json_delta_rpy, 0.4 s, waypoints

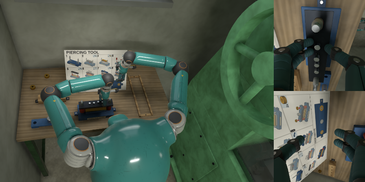R 526 -135 203, 33 7 -94, -93 16 -32, 60, tips 0 -39 145, 12 38 147, -12 38 146. L 392 7 121, 7 4 -100, -98 16 -7, 21, tips 0 19 145, 12 -20 147, -12 -19 147. Base. Camera -326 287 1216, 52 -37 -77, -38 -91 18

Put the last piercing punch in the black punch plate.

{"right": {"position": {"x": 0.1, "y": -0.1, "z": -0.1}, "grip": 0.49, "thumb": {"thumb_x": 0.0, "thumb_y": -0.3, "thumb_z": 0.0}, "index": {"index_x": 0.0, "index_y": 0.7, "index_z": 0.0}, "middle": {"middle_x": 0.0, "middle_y": 0.8, "middle_z": 0.0}}, "left": {"position": {"x": -0.3, "y": 0.8, "z": 5.9}, "rotation": {"roll": 0.0, "pitch": 0.0, "yaw": -0.1}, "grip": 0.20, "thumb": {"thumb_x": 0.0, "thumb_y": 3.0, "thumb_z": 0.7}, "index": {"index_x": 0.0, "index_y": 1.5, "index_z": -0.6}, "middle": {"middle_x": 0.0, "middle_y": 1.5, "middle_z": -0.5}}}
